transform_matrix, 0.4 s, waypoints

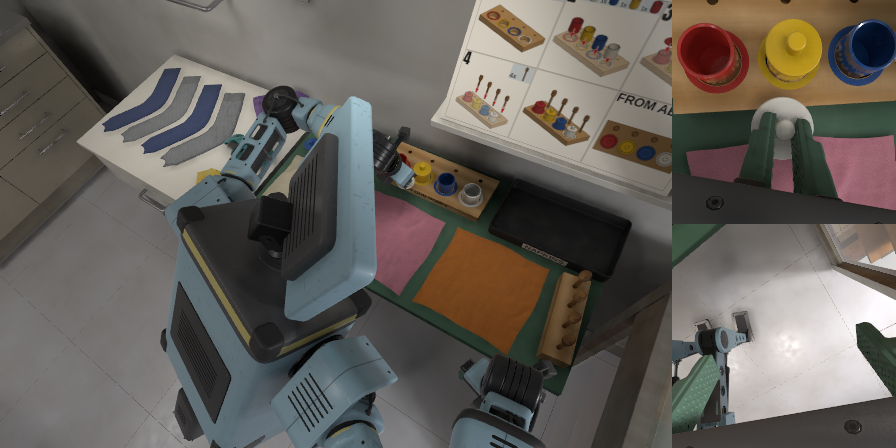R 299 -418 935, 0 0 -100, 0 -100 0, 110. L 548 110 895, 43 3 -90, 6 -100 -1, 14. Base. Camera 107 -400 1813, 19 48 -85, 80 -58 -15
right matrix: 1.000 -0.001 0.000 0.299 -0.001 -1.000 0.000 -0.418 0.000 0.000 -1.000 0.935; gripper: 0.110
left matrix: 0.902 0.064 0.426 0.548 0.054 -0.998 0.035 0.110 0.427 -0.008 -0.904 0.895; gripper: 0.014
base: 0.000 0.000 0.000

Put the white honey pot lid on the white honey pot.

left matrix: 0.898 -0.106 0.427 0.606 -0.099 -0.994 -0.038 -0.008 0.429 -0.008 -0.903 0.897; gripper: 0.010
